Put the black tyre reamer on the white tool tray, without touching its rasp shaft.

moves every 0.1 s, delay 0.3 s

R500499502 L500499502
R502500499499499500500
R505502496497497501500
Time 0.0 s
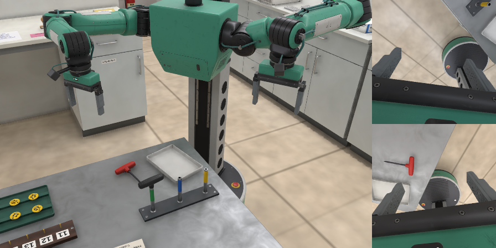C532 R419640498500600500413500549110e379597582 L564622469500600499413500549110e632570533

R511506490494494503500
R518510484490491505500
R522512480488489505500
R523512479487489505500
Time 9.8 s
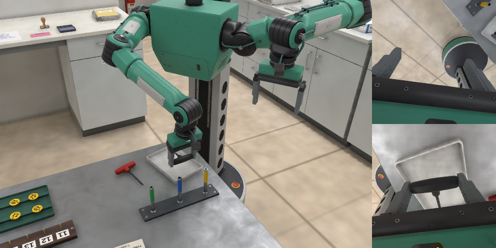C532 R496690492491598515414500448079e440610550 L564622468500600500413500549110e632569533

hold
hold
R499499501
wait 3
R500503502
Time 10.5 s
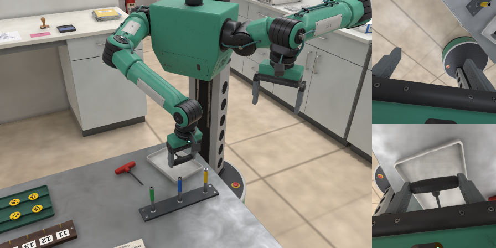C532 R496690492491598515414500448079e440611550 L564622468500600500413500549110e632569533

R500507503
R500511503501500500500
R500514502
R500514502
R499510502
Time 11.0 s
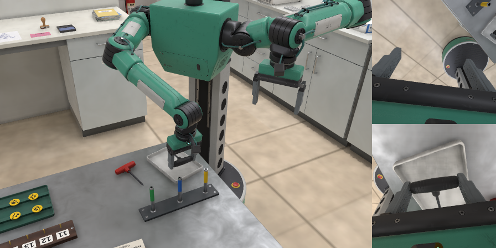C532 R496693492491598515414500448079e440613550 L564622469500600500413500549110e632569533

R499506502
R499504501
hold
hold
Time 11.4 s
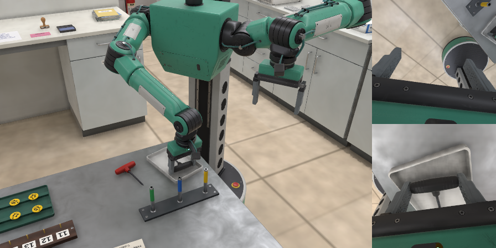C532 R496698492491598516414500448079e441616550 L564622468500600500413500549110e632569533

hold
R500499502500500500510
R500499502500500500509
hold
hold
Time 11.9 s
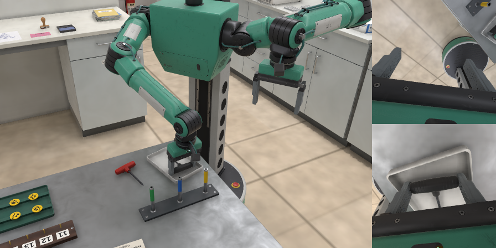C532 R496699492491598516414500448089e441616550 L564622468500600500413500549110e632569533

R499495501
R499488501
R500477501
R500464501
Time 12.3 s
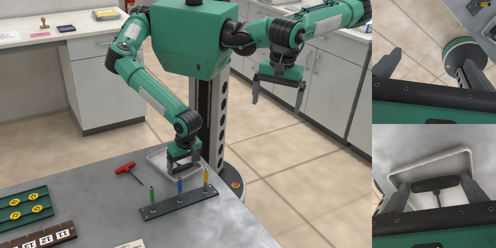C532 R496698492491598516414500448088e441616550 L564622468500600500413500549110e632569533

R500454501500500500522
R500451500
R500456500
R500465500
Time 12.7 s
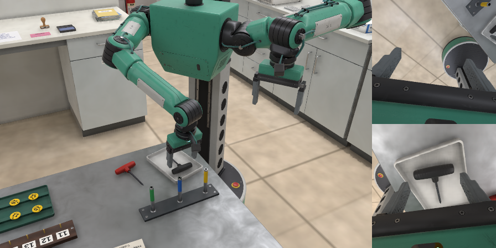C532 R496682492491598516414500448110e439608550 L564622469500600500413500549110e632569533

R500478500
R500490501
hold
hold
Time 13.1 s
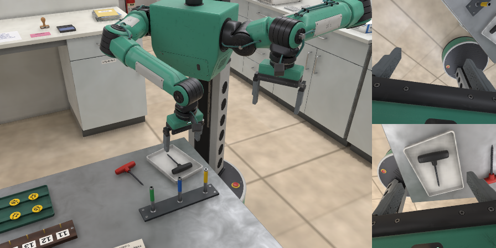C532 R496669491491598516414500448110e439600551 L564622469500600500413500549110e632569533

hold
hold
hold
hold
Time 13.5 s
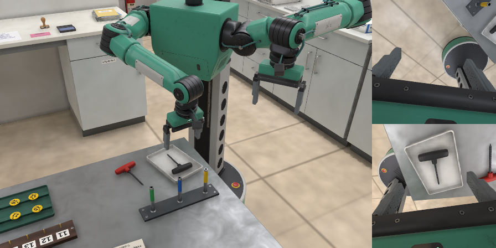C532 R496669492491598516414500448110e439600551 L564622468500600500413500549110e632569533

hold
hold
hold
hold
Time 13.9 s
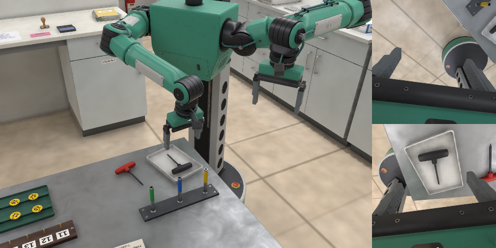C532 R497669492491598516414500448110e439600551 L564622468500600500413500549110e632569533

done
